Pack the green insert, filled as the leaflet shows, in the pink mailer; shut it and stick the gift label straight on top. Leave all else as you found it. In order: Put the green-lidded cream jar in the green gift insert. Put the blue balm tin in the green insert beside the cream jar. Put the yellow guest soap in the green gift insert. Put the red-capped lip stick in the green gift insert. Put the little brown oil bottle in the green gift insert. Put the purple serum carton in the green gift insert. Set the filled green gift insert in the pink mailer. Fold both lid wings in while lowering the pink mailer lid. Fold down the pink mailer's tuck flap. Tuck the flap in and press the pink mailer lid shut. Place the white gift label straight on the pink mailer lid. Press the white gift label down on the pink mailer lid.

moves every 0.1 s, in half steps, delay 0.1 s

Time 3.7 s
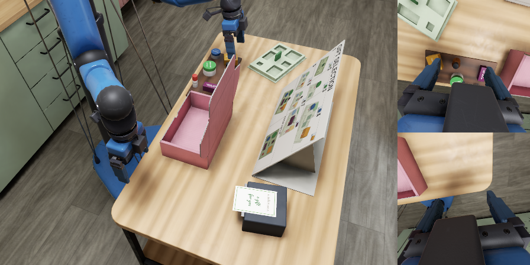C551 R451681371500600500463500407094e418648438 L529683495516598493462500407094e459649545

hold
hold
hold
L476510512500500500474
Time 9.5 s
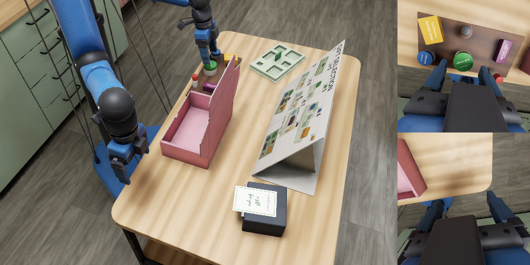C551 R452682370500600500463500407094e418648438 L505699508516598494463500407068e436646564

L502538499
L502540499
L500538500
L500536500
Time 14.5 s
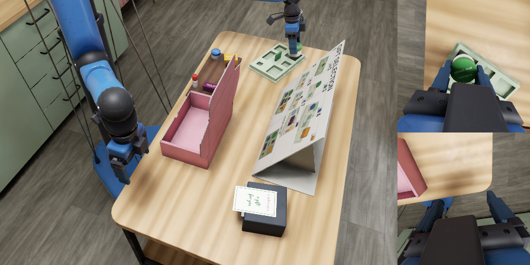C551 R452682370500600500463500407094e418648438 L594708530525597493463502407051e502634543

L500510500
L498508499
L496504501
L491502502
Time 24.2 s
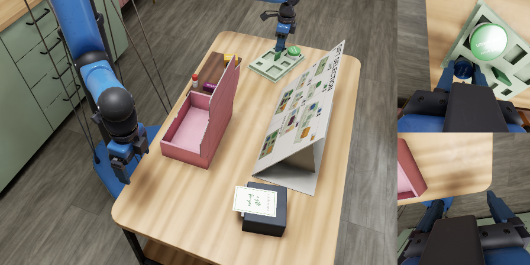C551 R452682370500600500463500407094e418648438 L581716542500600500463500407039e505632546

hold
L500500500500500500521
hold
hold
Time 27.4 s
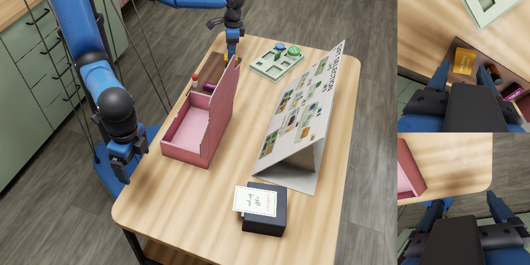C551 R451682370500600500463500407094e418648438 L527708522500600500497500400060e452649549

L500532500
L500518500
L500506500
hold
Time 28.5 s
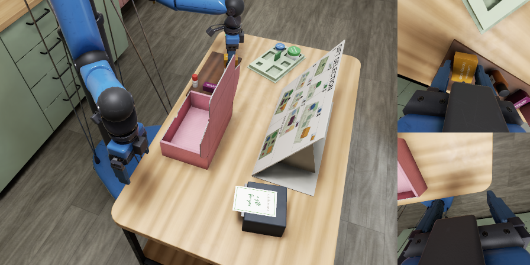C551 R452682370500600500463500407094e418648438 L527714522500600500497500400046e452649549

L500496500500500500490
L500472500500500500490
L504444499500498500490
L521424492500488500500
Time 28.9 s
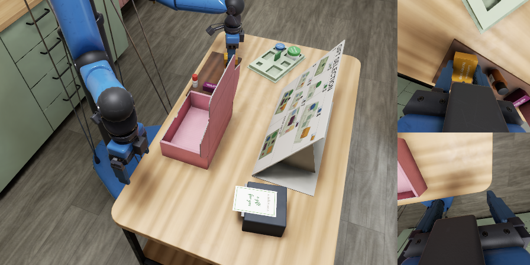C551 R452682370500600500463500407094e418648438 L527712522500600500497500400043e452649549

L542420483500478500500
L568446474500464500500
L589476466499452502500
L601490461499446502500
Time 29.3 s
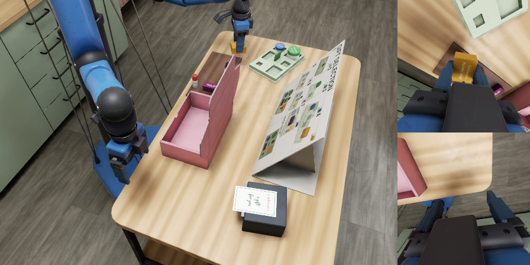C551 R451682370500600500463500407094e418648438 L536697519501600500514500401043e461649546

L603492461500444500500
L600494463501446498500
L596500463501448498500
L572532473501460498500
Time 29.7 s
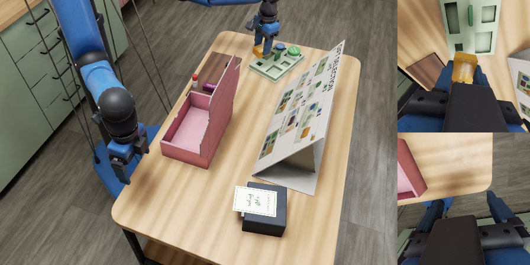C551 R452682370500600500463500407094e418648438 L558696510499600500553501415043e484643538

L544566484499476498500
L519570493499488498500
L505554497
L500532500
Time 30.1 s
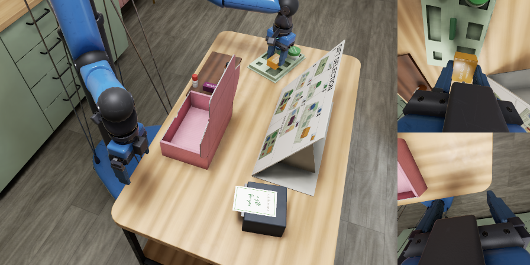C551 R452682370500600500463500407094e418648438 L570706506499600500571501429043e496637533

hold
hold
hold
hold
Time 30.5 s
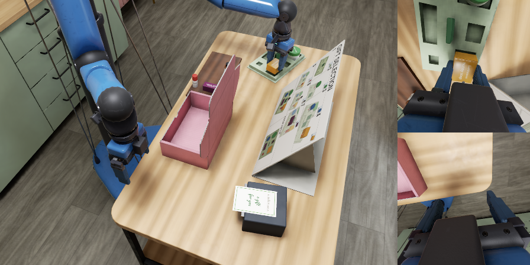C551 R452682370500600500463500407094e418648438 L570710506500600500571500429043e496637533

L499504502499500489500
L501508502498500479500
L499508502499500483500
L498506501
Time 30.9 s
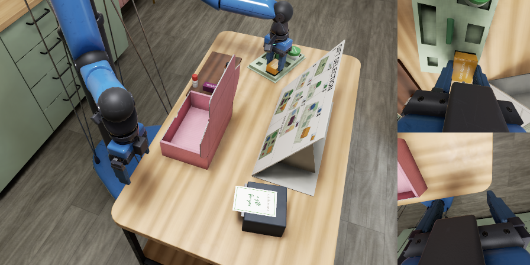C551 R452682370500600500463500407094e418648438 L570712506508600499570494429043e491639534

L496506499
L492504498
L494504498500500508500
L498504499501500517500
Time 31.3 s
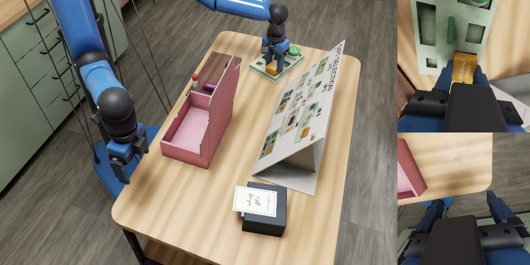C551 R452682370500600500463500407094e418648438 L569713506511599499570492429043e489640535

L502504499501500517500
L500508500501500511500
L500510500
L500508500
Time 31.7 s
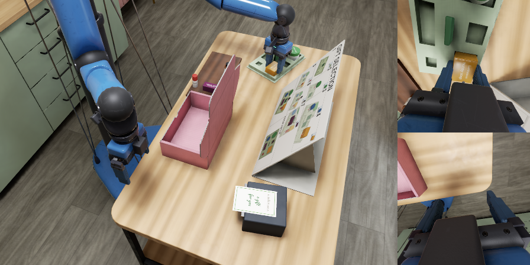C551 R452682370500600500463500407094e418648438 L569714506500600500571500429043e496637533

hold
hold
hold
hold
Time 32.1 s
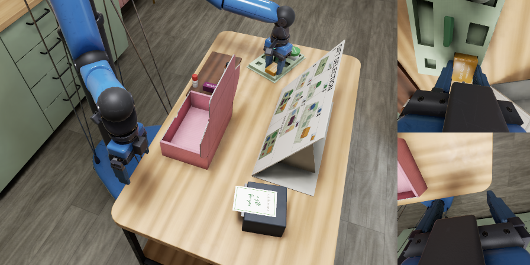C551 R451682370500600500463500407094e418648438 L569716506500600500571500429043e497636533

L500500500500500500510
hold
hold
hold
L500492500
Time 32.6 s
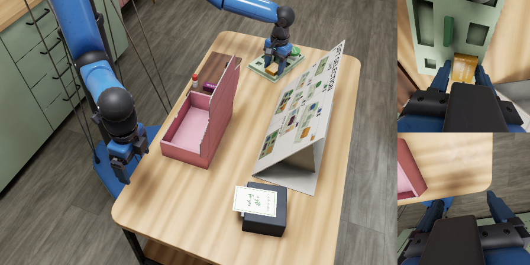C551 R452682370500600500463500407094e418648438 L569716506500600500571500429053e497636533

L498466499
L488442499
L465430492500504500500
L440436485500508500500
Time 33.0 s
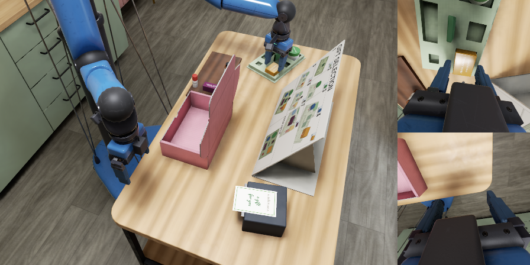C551 R452682370500600500463500407094e418648438 L568709506500600500571500429053e494638533

L418458480500512500500
L405480476502514501500
L399492475501514502500
L399494475499514502500
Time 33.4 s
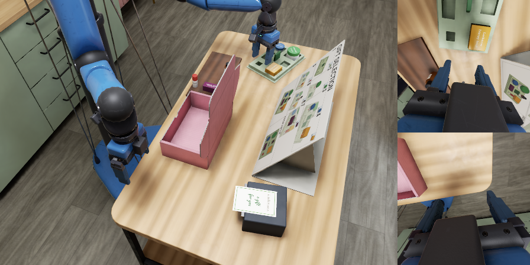C551 R451682370500600500463500407094e418648438 L552699502501600500564500424053e479644536

L399496475499514502500
L399496475499514502500
L399494475500514500500
L399494475500516500500
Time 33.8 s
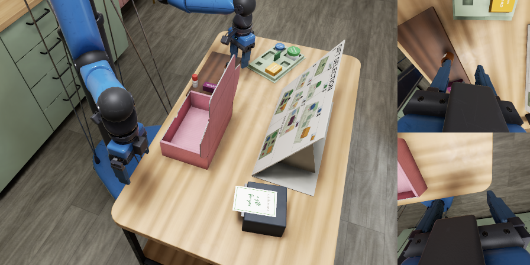C551 R452682370500600500463500407094e418648438 L530698496500600500556500417053e464648541

L398494477499516502500
L401494475499514502500
L401496475499514502500
L407500477499514502500
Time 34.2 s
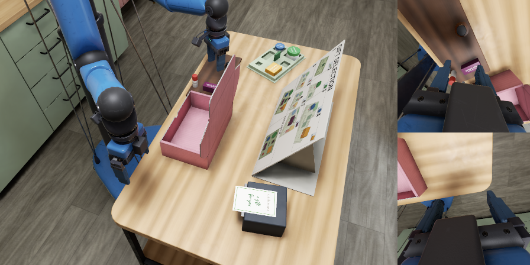C551 R451682370500600500463500407094e418648438 L508696491501600500546500411053e453649548

L424510482499510502500
L448516487499506502500
L473512492499504502500
hold
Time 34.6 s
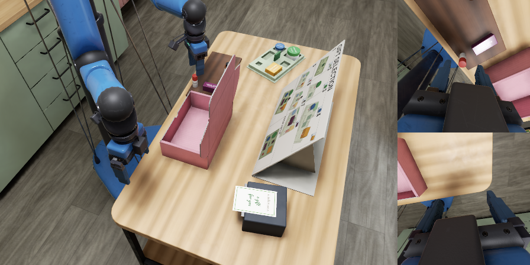C551 R451682370500600500463500407094e418648438 L491698487500600500539500408053e450649554

L500500500
hold
L500504500500500500483
L499520502
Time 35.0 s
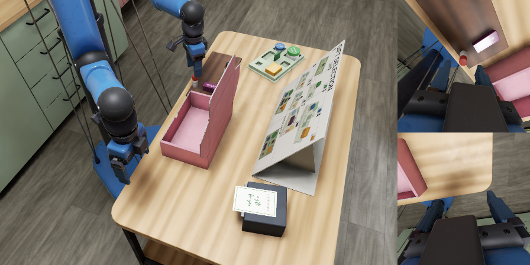C551 R452682370500600500463500407094e418648438 L490698486500600500538500408053e449649554

L499534502
L500540500
L500540500
L500536500
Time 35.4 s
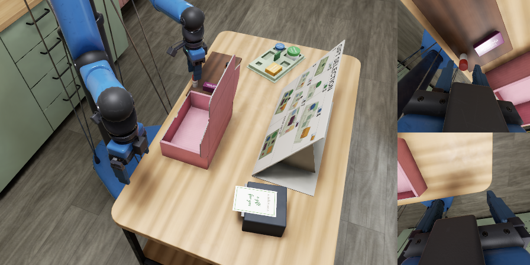C551 R451682370500600500463500407094e418648438 L490705487500600500538500408036e449649555

L499530502
L499516502
L500504500
L500500500
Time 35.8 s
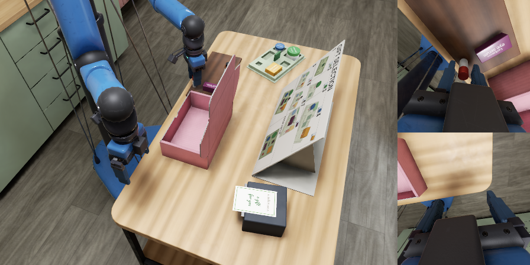C551 R452682370500600500463500407094e418648438 L490711487500600500538500408036e449649555

hold
L500500500500500500464
hold
hold
hold
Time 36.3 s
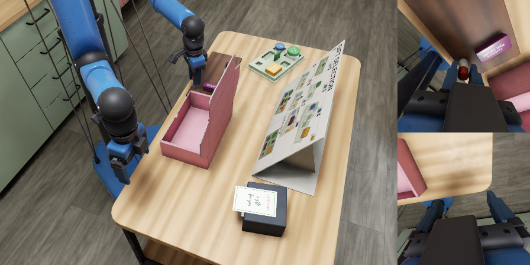C551 R452682370500600500463500407094e418648438 L490711487500600500538500408020e449649555

hold
hold
L500492500
L502466501
L507440504
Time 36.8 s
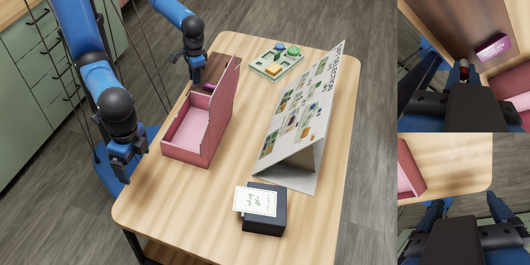C551 R452682370500600500463500407094e418648438 L490710487500600500538500408019e449649555

L528424512
L552424521
L576448531500502500500
L593474538
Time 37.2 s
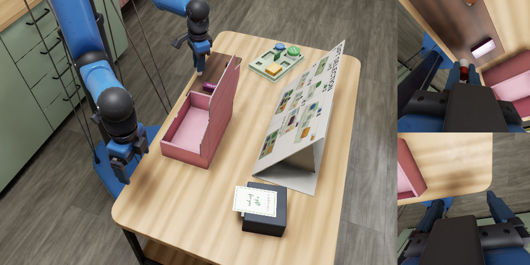C551 R451682370500600500463500407094e418648438 L496695489500600499538500408019e450649553

L602486542
L602488544502500499500
L601490546
L599490546
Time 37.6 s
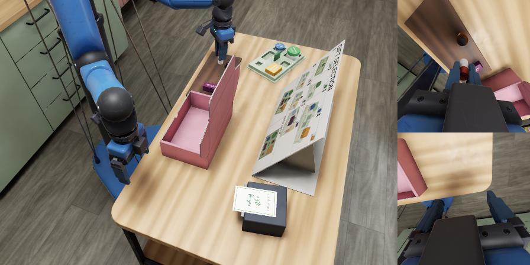C551 R452682370500600500463500407094e418648438 L518691498499600499537499407019e456649546

L599490547502498499500
L598494549
L598500549
L592512548
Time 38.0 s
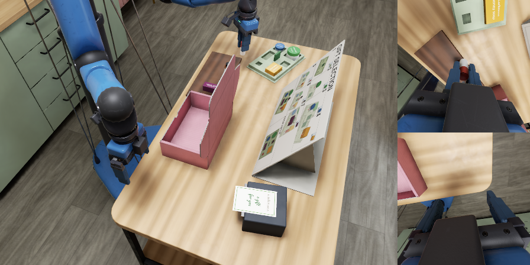C551 R451682370500600500463500407094e418648438 L539689508499600500538500408019e469647541

L572540540
L548566527
L523566513
L507550504
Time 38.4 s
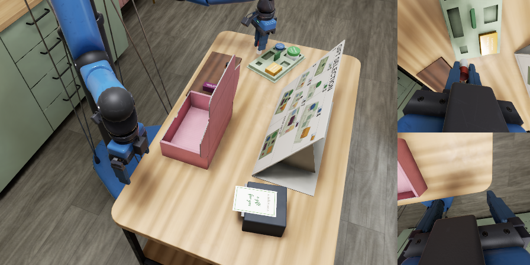C551 R452682370500600500463500407094e418648438 L555697516499600500538501408019e479645540

L499526502
hold
L500500500
hold
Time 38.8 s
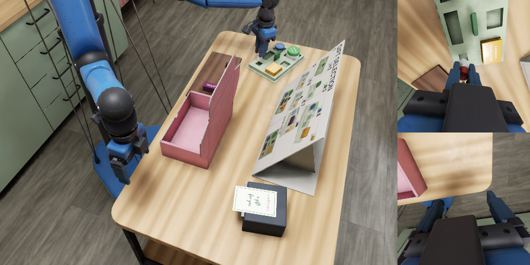C551 R452682370500600500463500407094e418648438 L556704517500600500538500408019e479645541

L500502500
L500506500501500496500
L500510500500500492500
L498510499501500490500
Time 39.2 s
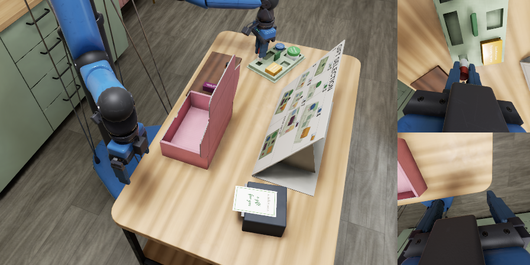C551 R452682370500600500463500407094e418648438 L556705517502600501538500408019e479645541

L498508501501500490500
L499510502500500492500
L500510500500500492500
L498510499501500490500
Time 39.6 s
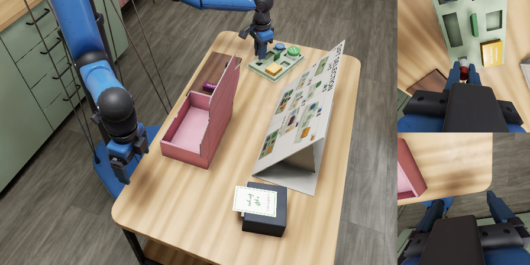C551 R451682370500600500463500407094e418648438 L556707517509600501538498408019e475646542

L499510502500500492500
L499508502501500496500
L498506499
L494504498
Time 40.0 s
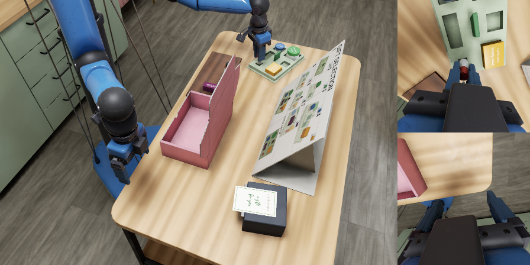C551 R452682370500600500463500407094e418648438 L556709517514599502538497408019e472647542

L492502498499500504500
L496500499499500512500
L502502501497500518500
L506504502496500520500
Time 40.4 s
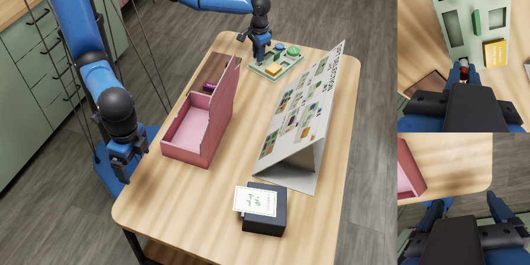C551 R451682370500600500463500407094e418648438 L555710517508600501538498408019e474646542

L504506499498500514500
L502508501
L500508500
L498506499
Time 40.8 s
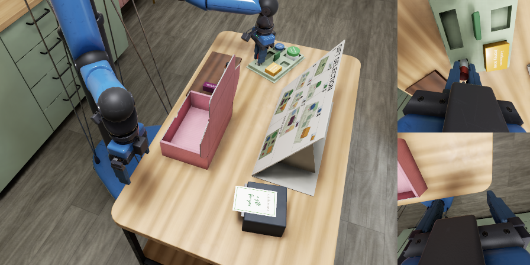C551 R452682370500600500463500407094e418648438 L556712517500600500538500408019e480645541

hold
hold
L502500501
L502500501500500500527
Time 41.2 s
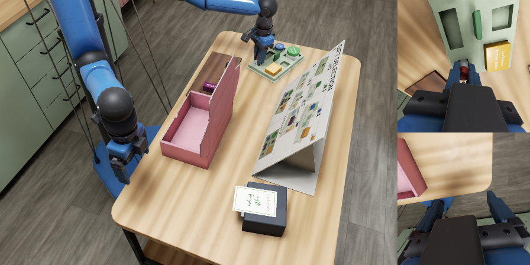C551 R451682370500600500463500407094e418648438 L555712517500600500538500408019e480645541

hold
hold
hold
hold
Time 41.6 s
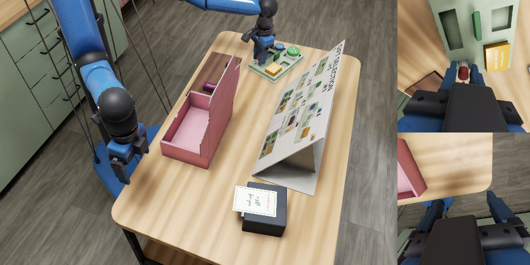C551 R452682370500600500463500407094e418648438 L556712517500600500538500408037e480645541

hold
hold
L498480499
L498448499
L481432492500506500500
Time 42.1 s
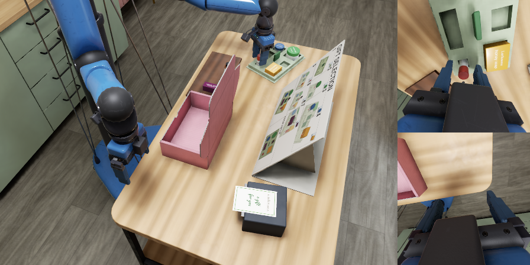C551 R452682370500600500463500407094e418648438 L556711517500600500538500408046e479645541

L459432484500514500500
L433452472499522502500
L413478462499530502500
L404496459502534501500
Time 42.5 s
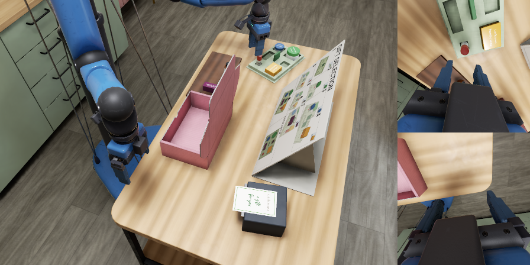C551 R452682370500600500463500407094e418648438 L547697514500600500529500404046e473647542

L402500459500534500500
L416508465499528502500
L439518474499520502500
L465518484499512502500
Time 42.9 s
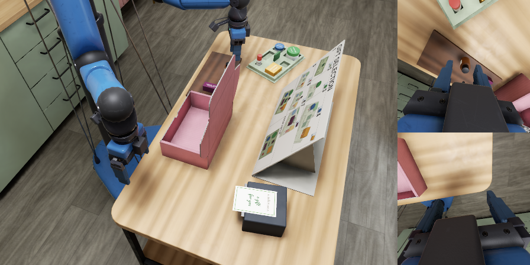C551 R451682370500600500463500407094e418648438 L527697505500600500506500400046e459649545

L487510494
L498504499
L500500500500500500500
hold
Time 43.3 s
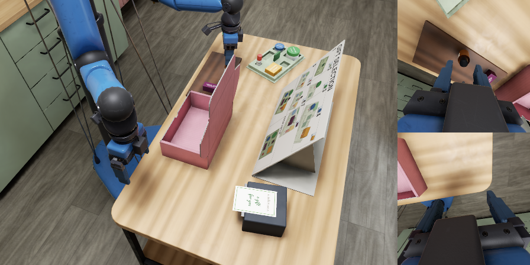C551 R452682370500600500463500407094e418648438 L523700503500600500500500400046e456649547

L499510502
L500530500
L500540500
L500540500
